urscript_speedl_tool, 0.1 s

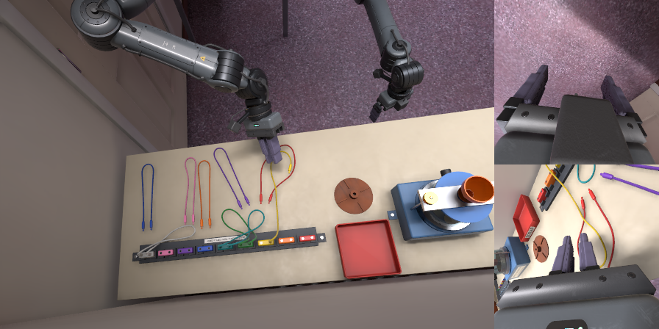R -23 783 316, 23 69 -68, -79 54 29, 14. L 375 1009 566, 0 100 0, -90 0 -44, 94. Base. Camera 1638, -12 93 35, 99 12 0

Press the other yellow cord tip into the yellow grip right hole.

speedl(in_tool([-0.134, -0.026, -0.104, 0.23, -0.01, -1.91]), a=5) # right
rq_move(216) # right
speedl(in_tool([0.000, 0.000, 0.000, 0.00, 0.00, 0.00]), a=5) # left
rq_move(0) # left
set_base([0.000, 0.000, 0.00])
